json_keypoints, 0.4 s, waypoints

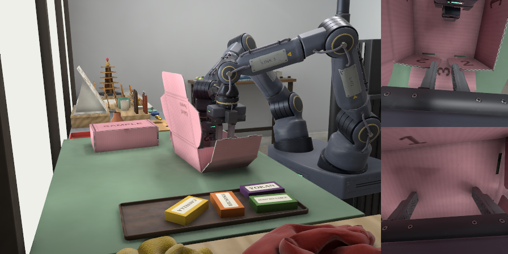R 509 -22 15, 0 0 -100, 1 -100 0, 100. L 510 126 87, 1 -11 -99, -100 -1 -1, 26. Base. Camera 985 1124 377, -33 -92 -21, -94 35 -2
{"right": {"points": [509.1, -22.4, 134.8, 508.6, 37.6, 14.8, 510.2, -82.3, 14.8]}, "left": {"points": [509.0, 138.9, 205.9, 487.3, 125.3, 86.5, 532.9, 125.9, 86.9]}, "base": [0.0, 0.0, 0.000]}

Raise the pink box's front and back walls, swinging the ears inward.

{"right": {"points": [509.4, -23.2, 124.5, 508.7, 37.0, 4.6, 510.3, -83.1, 4.5]}, "left": {"points": [510.4, 134.0, 194.0, 495.9, 120.4, 74.8, 524.6, 120.7, 74.8]}}
